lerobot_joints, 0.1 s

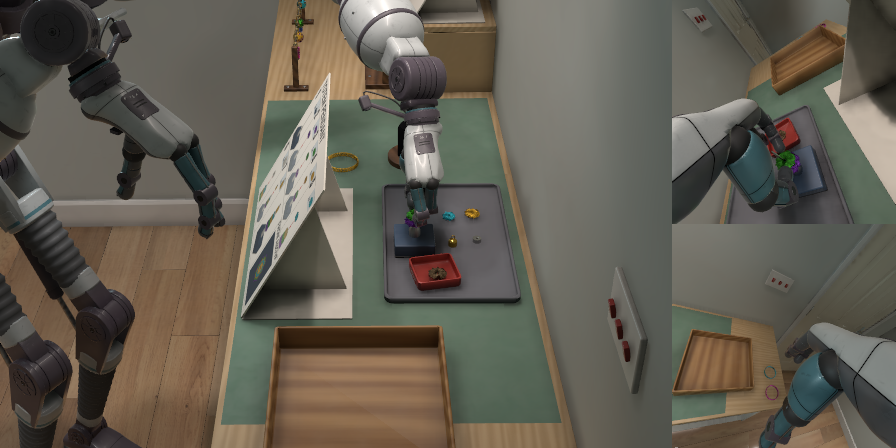R joints 104 58 -46 108 -113 97 -141, 729 -329 420, 0 0 -100, 100 0 0, 119, tips 21 -14 152, 30 130 154, 6 130 155. L joints 113 56 -101 92 99 -40 -19, 790 263 76, 0 0 -100, -66 75 0, 15, tips 25 -31 134, 27 -78 136, 9 -56 79. Torso joints 449. Base. Camera 1518 -1173 1150, -44 70 -56, 85 52 -2
{"right_j1.pos": 103.6, "right_j2.pos": 57.6, "right_j3.pos": -46.0, "right_j4.pos": 107.9, "right_j5.pos": -113.2, "right_j6.pos": 96.6, "right_j7.pos": -141.0, "right_grip.pos": 100, "right_thumb_x.pos": 21.3, "right_thumb_y.pos": -13.6, "right_thumb_z.pos": 151.9, "right_index_x.pos": 29.9, "right_index_y.pos": 129.6, "right_index_z.pos": 153.6, "right_middle_x.pos": 5.8, "right_middle_y.pos": 130.3, "right_middle_z.pos": 154.5, "left_j1.pos": 112.6, "left_j2.pos": 56.1, "left_j3.pos": -101.0, "left_j4.pos": 92.0, "left_j5.pos": 99.1, "left_j6.pos": -40.3, "left_j7.pos": -19.1, "left_grip.pos": 13, "left_thumb_x.pos": 25.0, "left_thumb_y.pos": -31.2, "left_thumb_z.pos": 133.9, "left_index_x.pos": 27.0, "left_index_y.pos": -77.8, "left_index_z.pos": 136.5, "left_middle_x.pos": 8.9, "left_middle_y.pos": -55.7, "left_middle_z.pos": 78.8, "t1.pos": 449.0, "forward.pos": 0.0, "left.pos": 0.0, "turn_left.pos": 0.0}

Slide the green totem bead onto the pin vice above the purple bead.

{"right_j1.pos": 103.6, "right_j2.pos": 57.6, "right_j3.pos": -46.0, "right_j4.pos": 107.9, "right_j5.pos": -113.2, "right_j6.pos": 96.6, "right_j7.pos": -141.0, "right_grip.pos": 100, "right_thumb_x.pos": 21.2, "right_thumb_y.pos": -13.5, "right_thumb_z.pos": 151.9, "right_index_x.pos": 30.0, "right_index_y.pos": 129.5, "right_index_z.pos": 153.6, "right_middle_x.pos": 5.7, "right_middle_y.pos": 130.2, "right_middle_z.pos": 154.5, "left_j1.pos": 112.3, "left_j2.pos": 56.1, "left_j3.pos": -101.0, "left_j4.pos": 91.8, "left_j5.pos": 99.0, "left_j6.pos": -40.0, "left_j7.pos": -19.2, "left_grip.pos": 0, "left_thumb_x.pos": 24.0, "left_thumb_y.pos": -35.2, "left_thumb_z.pos": 131.4, "left_index_x.pos": 28.1, "left_index_y.pos": -69.5, "left_index_z.pos": 132.9, "left_middle_x.pos": 8.9, "left_middle_y.pos": -55.7, "left_middle_z.pos": 78.7, "t1.pos": 449.0, "forward.pos": -0.1, "left.pos": 0.0, "turn_left.pos": 0.0}
